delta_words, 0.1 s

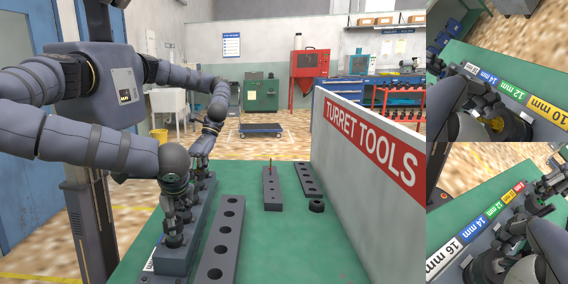R -110 376 583, 0 100 0, -11 0 99, 56, tips 15 11 124, 24 82 125, 7 82 125, -10 40 66, -22 39 59. L -65 376 878, 1 100 0, 60 0 80, 42, tips 16 -16 124, 24 -74 126, 6 -73 125, -10 -42 57, -22 -41 52. Base. Camera 494, -1 29 96, 100 4 0

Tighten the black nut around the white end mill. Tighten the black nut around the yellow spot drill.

R away 1 ccw 25 open 1t500499500i500500500m500500500r500500499l500500500 L away 2 cw 25 close 15t500479496i498512498m500511497r500500500l501501501 B500500500
